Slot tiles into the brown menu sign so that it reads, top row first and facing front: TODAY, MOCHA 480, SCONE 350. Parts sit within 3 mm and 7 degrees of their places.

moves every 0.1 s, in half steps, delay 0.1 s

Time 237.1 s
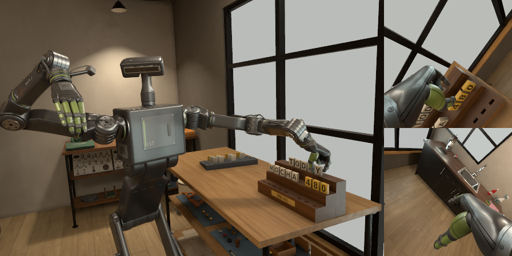C509 R408525454500600501560501420096t515488623i521606624m504606625r487607622l472604602e334517499 L621592532506598520400507495018t515476624i515430625m507457573r490459564l478461559e570551595

L452478609495558504500r500500501
L448482614494558505500
L447484612494556505500
L451488602494550505500
L460492587494542505500
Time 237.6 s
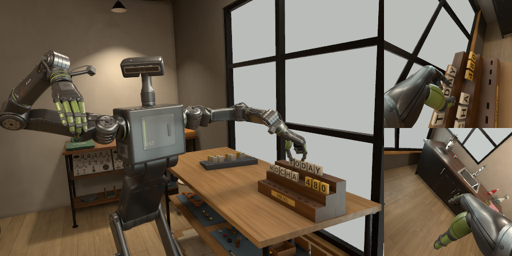C509 R408525455500600501560501420096t515488623i521606624m504606625r487607622l472604602e334517499 L609587561513599510411507546018t515476624i515430625m507457574r490459566l479461560e558538641

L474496562495528504500e437464560
L486500535497514502500e464484529
L495502514
L499502506
hold
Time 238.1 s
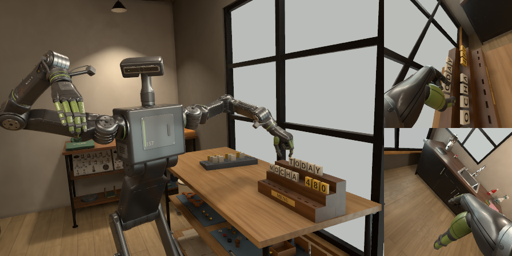C509 R408525455500600500560500420096t515488623i521606624m504606625r487607622l472604602e334517499 L602586576513599504424507565018t515476624i515430625m507457574r490459566l479461560e543528656

hold
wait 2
L500500497
hold
L500500497
hold
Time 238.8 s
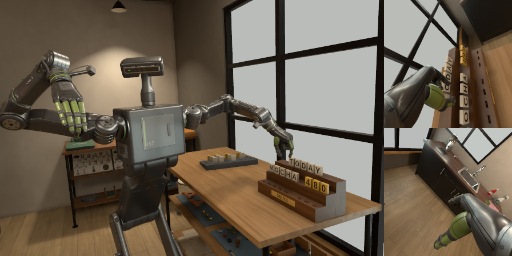C509 R408525455500600500560500420096t515488623i521606624m504606625r487607622l472604602e334517499 L602587576512599504424507565018t515476624i515430625m507457574r490459566l479461560e543528656

hold
hold
B496502505
B487507518
B476512534
